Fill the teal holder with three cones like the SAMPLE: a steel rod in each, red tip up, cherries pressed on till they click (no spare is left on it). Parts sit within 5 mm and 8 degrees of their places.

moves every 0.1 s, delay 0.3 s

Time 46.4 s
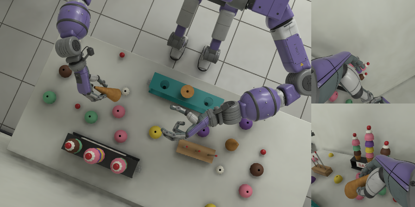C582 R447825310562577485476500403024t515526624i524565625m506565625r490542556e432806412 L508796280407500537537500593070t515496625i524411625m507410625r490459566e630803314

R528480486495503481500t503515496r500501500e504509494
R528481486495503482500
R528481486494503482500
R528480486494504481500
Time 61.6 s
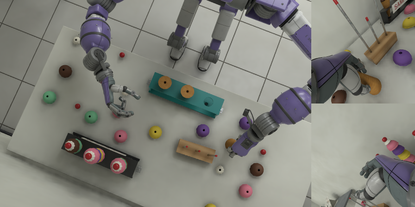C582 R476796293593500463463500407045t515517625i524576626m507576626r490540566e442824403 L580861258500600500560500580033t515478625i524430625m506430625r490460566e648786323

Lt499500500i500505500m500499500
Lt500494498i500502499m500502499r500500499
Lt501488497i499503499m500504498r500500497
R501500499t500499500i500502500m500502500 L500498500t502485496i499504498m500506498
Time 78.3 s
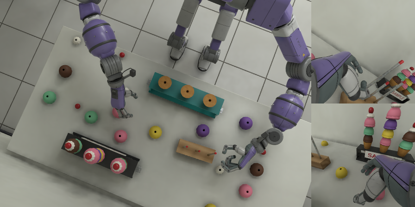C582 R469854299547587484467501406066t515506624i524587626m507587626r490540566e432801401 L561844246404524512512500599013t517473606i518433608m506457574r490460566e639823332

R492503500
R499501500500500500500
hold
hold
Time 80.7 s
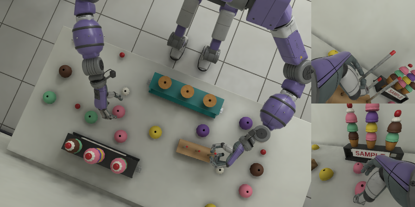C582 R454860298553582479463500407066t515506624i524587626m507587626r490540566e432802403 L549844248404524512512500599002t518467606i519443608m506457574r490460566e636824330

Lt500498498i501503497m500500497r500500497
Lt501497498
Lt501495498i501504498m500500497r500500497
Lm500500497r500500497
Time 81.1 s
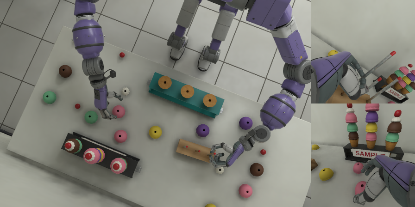C582 R454860298553582479463500407066t515506624i524587626m507587626r490540566e432802403 L549844248404524512512500599000t518465607i519446609m506457574r490460566e636824330

Lm500500497
Li500504498m500500497r500500497
L500497500m500500497r500499497
L500485500
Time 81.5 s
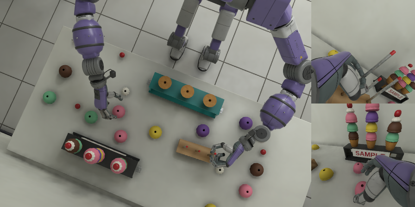C582 R454860298553582479463500407066t515506624i524587626m507587626r490540566e432802403 L549844248404524512512500599000t518465606i519446608m506456571r490460563e636824330

L500470500t500496498m500500497r500499498
L500460501
L498456504500502500500m500499498r500499498
L494462517500507500500
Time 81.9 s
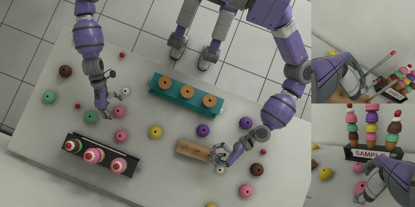C582 R454860298553582479463500407066t515506624i524587626m507587626r490540566e432802403 L549841248404524512512500599000t518465606i519446608m507456567r490459559e637822330

L489470531500511500500e513480500
L485479541500514500500e511486503
L483483544500516500500e507492503
L482486547500518500500e504496502
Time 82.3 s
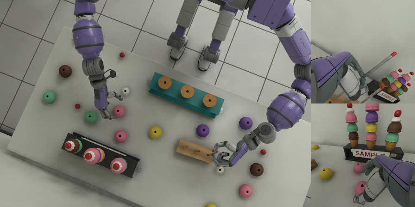C582 R454860298553582479463500407066t515506624i524587626m507587626r490540566e432802403 L548825251404524515516500599000t517465606i519446608m507456564r490458557e643812327

L482486547500518500500
L482485547500518500500
L481485547500518500500
L481485547500517501500
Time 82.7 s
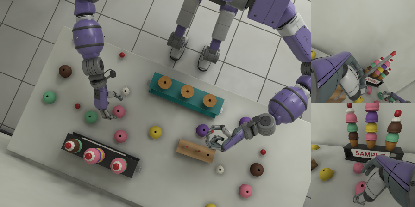C582 R454860298553582479463500407066t515506624i524587626m507587626r490540566e432802403 L542818270410525535537500593000t517465606i519446608m507455564r490458557e647807329

L481486547501517501500
L481487547500517500500
L482489546500517500500e491500491
L484492540500515500500
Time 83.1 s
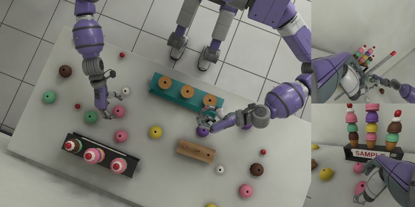C582 R454860298553582479463500407066t515506624i524587626m507587626r490540566e432802403 L535812291421525556558500581000t517465606i519446608m507455564r490458557e647807328

L488494530500511500500
L493497517500506500500
L498499506
hold
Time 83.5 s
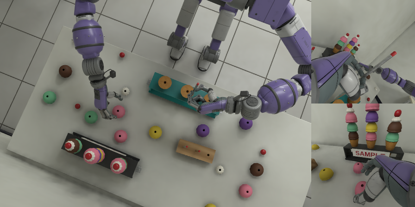C582 R454860298553582479463500407066t515506624i524587626m507587626r490540566e432802403 L528807310436524573575500566000t517465606i519446608m507455564r490458557e643807325

hold
hold
hold
L500503501
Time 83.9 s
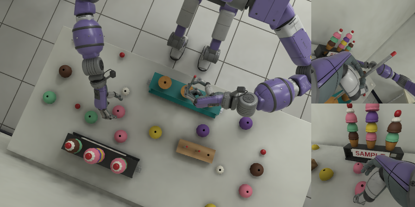C582 R454860298553582479463500407066t515506624i524587626m507587626r490540566e432802403 L527806315440524576579500562000t517465606i519446608m507455564r490458557e642808324

L501506502
L502509504
L502511504
L501510504
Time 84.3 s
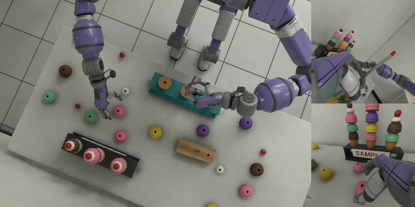C582 R454860298553582479463500407066t515506624i524587626m507587626r490540566e432802403 L527807315440524576579500562000t517465606i519446608m507455564r490458557e642808324

L501508503
hold
hold
hold
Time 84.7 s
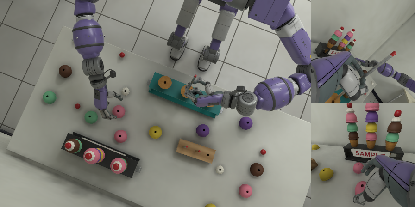C582 R454860298553582479463500407066t515506624i524587626m507587626r490540566e432802403 L528811316440524576579500562000t517465606i519446608m507455564r490458557e643809326

L501500500
L503501499
L502502499
L500502500
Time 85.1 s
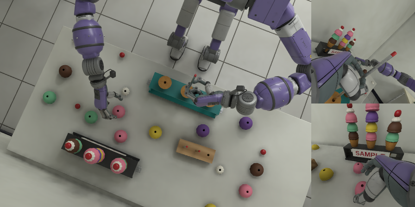C582 R454860298553582479463500407066t515506624i524587626m507587626r490540566e432802403 L528812317440524576579500562000t517465606i519446608m507455564r490458557e643810326

L499502501
L499502500
L500503500
L500503500
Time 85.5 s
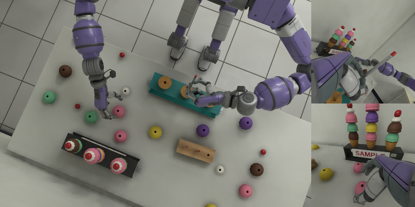C582 R454860298553582479463500407066t515506624i524587626m507587626r490540566e432802403 L528813317440524576579500562000t517465606i519446608m507455564r490458556e644810327

hold
hold
L500500500
hold
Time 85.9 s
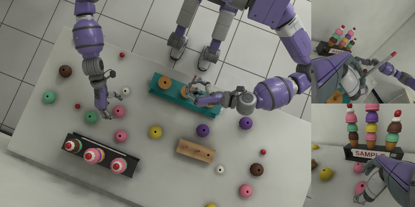C582 R454860298553582479463500407066t515506624i524587626m507587626r490540566e432802403 L528814317440524576579500562000t517465606i519446608m507455564r490458557e643811327

L500501499
L498508497
L496515495
L496522496
L498525498
L499522500t502496498m500500499
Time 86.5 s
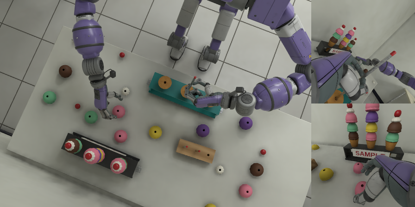C582 R454860298553582479463500407066t515506624i524587626m507587626r490540566e432802403 L528816316440524576579500562000t517465606i519446608m507455564r490458556e643811327

L500516500t501497499i500503499e499504502
L500509500t500499500i500501500m500500499
Lt499500500i500499500m500500501
Lt500501500m500500501
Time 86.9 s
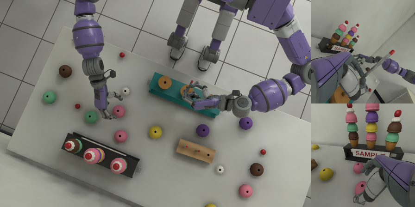C582 R454860298553582479463500407066t515506624i524587626m507587626r490540566e432802403 L527825315440524576579500562000t518465606i519446608m507455564r490458557e641816328

Lt500502500i500498499
Lt500503501i500498499
Lt499506500i499492500m500500502r500501501
Lt499508500i498490500m500501505r500501505
Lt500504499m500500506r500502506
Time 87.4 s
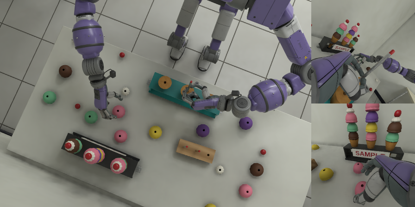C582 R454860298553582479463500407066t515506624i524587626m507587626r490540566e432802403 L527827315440524576579500562001t518466606i519445608m507455564r490458556e641817328

Lt500501500m500500506r500501506
Lm500500505r500501505
Li500499500
hold
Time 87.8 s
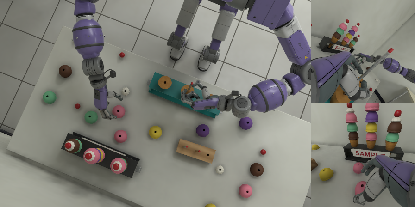C582 R454860298553582479463500407066t515506624i524587626m507587626r490540566e432802403 L527827315440524576579500562013t517474606i517435608m507456569r490459561e641817328

hold
L509500488
L518499475500499500500
L521499463500496500500
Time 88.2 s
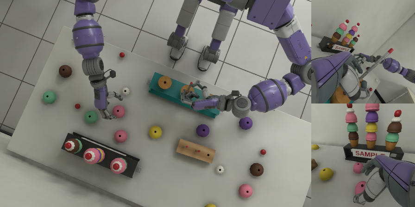C582 R454860298553582479463500407066t515506624i524587626m507587626r490540566e432802403 L527827315440524576579500562013t517473607i517433608m507456574r490460566e641817328

L519499457500494500500
L517498452500491500500
L515497451500490500500
L514497451500489500500e494495492
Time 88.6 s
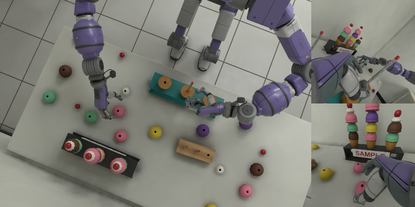C582 R454860298553582479463500407066t515506624i524587626m507587626r490540566e432802403 L532826306438524575577500564013t517473607i517433608m507456574r490460566e641816328

L514498450500488500500e492495490
L514503449500488500500e490498491
L513508451500489500500
L513516454500488500500
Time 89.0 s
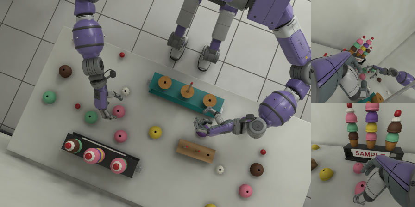C582 R454860298553582479463500407066t515506624i524587626m507587626r490540566e432802403 L538825285429524566568500574013t517473607i517433608m507456574r490460566e639815326

L512525457500488500500
L511535463500488500500
L508539470500489499500
L506539478500490499500
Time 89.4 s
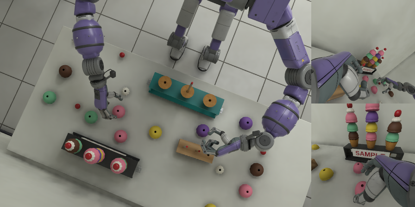C582 R454860298553582479463500407066t515506624i524587626m507587626r490540566e432802403 L543828264419524553555500584013t517473607i517433608m507456574r490460566e634816322

L504531485499492500500
L502519493499495500500
L500506498
hold
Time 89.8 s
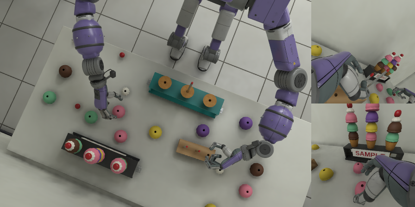C582 R454860298553582479463500407066t515506624i524587626m507587626r490540566e432802403 L547843250412524541542500591013t517473607i517433608m507456574r490460566e625821321

hold
L488500504
L476500508e500501501
L473500510e500501501
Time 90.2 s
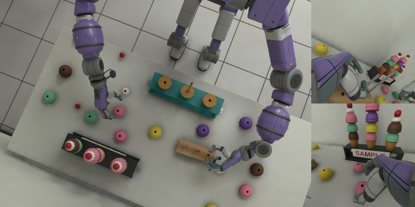C582 R454860298553582479463500407066t515506624i524587626m507587626r490540566e432802403 L547848248410524536538500593013t517473607i517433608m507456574r490460566e623823322

L479499508e499502501
L488500505501499500500e499502502
hold
L500500500500500500500
